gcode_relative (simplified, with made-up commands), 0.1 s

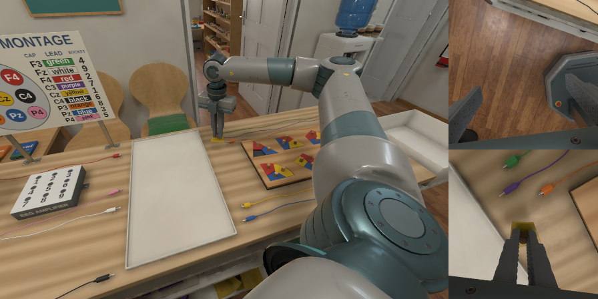R 574 -484 90, 1 0 -100, -92 -39 -1, 12. L 390 410 228, 0 0 -100, 0 -100 0, 128. Base. Head -45 41. Camera 114 -60 554, 53 -53 -66, -71 -71 0

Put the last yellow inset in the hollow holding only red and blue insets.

T1 G91 G1 X-19.4 Y-13.2 Z-0.7 A0.4 B-0.2 C2.3 S6.9
